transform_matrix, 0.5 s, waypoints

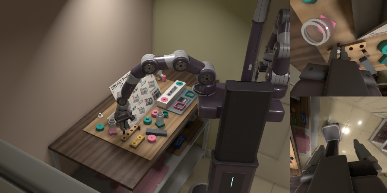R 288 -198 1140, 0 0 -100, 0 -100 0, 94. L 28 646 919, 0 0 -100, 59 -81 0, 13. Base. Camera -1484 383 2250, 81 7 -58, 9 -100 0
right matrix: 1.000 0.000 -0.001 0.288 0.000 -1.000 -0.001 -0.198 -0.001 0.001 -1.000 1.140; gripper: 0.094
left matrix: 0.806 0.592 0.003 0.028 0.592 -0.806 0.005 0.646 0.005 -0.002 -1.000 0.919; gripper: 0.013
base: 0.000 0.000 0.000

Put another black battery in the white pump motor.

right matrix: 1.000 0.000 -0.001 0.287 0.000 -1.000 0.001 -0.198 -0.001 -0.001 -1.000 1.140
left matrix: 0.844 0.536 0.003 0.081 0.536 -0.844 0.004 0.609 0.004 -0.002 -1.000 0.962; gripper: 0.009
